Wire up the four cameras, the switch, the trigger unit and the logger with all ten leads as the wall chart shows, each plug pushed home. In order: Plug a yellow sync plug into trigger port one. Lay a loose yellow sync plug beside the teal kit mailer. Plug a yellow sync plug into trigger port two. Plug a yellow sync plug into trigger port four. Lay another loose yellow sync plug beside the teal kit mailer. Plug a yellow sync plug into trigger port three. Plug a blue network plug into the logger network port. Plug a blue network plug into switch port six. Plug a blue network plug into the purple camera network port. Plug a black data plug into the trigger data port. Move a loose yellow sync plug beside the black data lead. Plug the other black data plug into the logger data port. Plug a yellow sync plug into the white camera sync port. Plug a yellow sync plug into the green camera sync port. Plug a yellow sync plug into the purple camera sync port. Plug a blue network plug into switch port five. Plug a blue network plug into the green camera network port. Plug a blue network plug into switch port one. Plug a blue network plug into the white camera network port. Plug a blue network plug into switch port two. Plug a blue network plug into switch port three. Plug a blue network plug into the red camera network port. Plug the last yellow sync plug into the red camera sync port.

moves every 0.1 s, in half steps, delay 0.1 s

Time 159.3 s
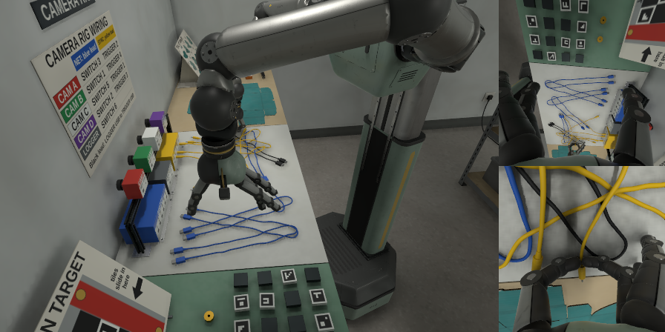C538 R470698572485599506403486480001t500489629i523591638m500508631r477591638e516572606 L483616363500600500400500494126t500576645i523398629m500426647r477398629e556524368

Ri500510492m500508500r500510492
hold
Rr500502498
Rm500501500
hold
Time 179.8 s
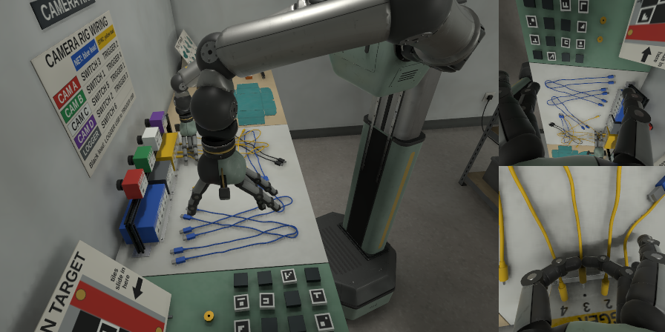C538 R426694532503599490507489401000t500490629i523587640m500507631r477588640e486584557 L483616363500600500400500494126t500576645i523398629m500426647r477398629e556524367

R490496497t500504498i500499500m500494497r500499501
R490494497500498502500i500497502m500493496r500496502
R490494497t500505497i500495503m500492495
R490494499i500495503m500491495r500496502
R492492499i500494503r500495502
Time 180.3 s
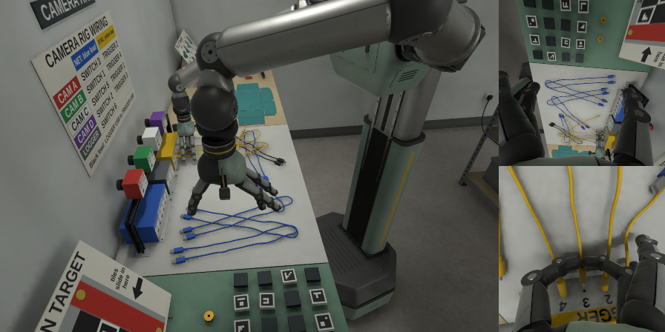C538 R423693532503599490508489401000t500490629i523584642m500507631r477584642e485584552 L483616363500600500400500494126t500576645i523398629m500426647r477398629e556524368

R504498500500500500500r500495502
Rr500495502
R502498502
hold
hold
hold
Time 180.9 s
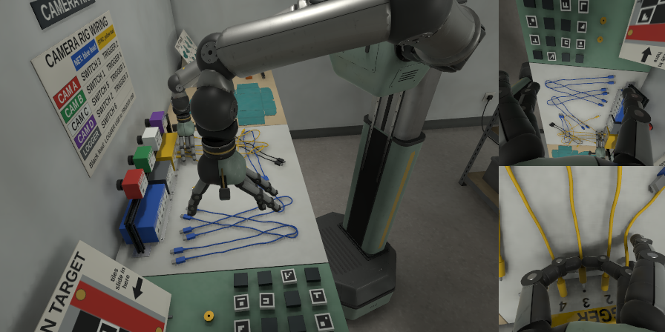C538 R423693531503599490507489401000t500490629i523579645m500507631r477580644e485585552 L483616362500600500400500494126t500576645i523398629m500426647r477398629e556524368

R508498501
R516498502
R521498503
R521498503
R514498502i500499501m500492495r500498501
